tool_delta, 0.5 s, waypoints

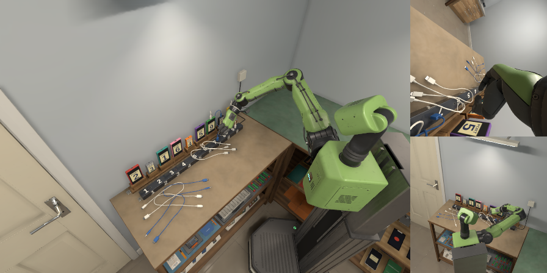R 66 877 895, -61 79 4, -15 -7 -99, 6, tips 18 32 106, 18 62 108, 6 43 74, -10 40 66. Base. Camera 1041, -2 72 70, 100 3 0

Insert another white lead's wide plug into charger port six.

R523499485506563478500t500499500i500500500m500500499r500500500 B500500500
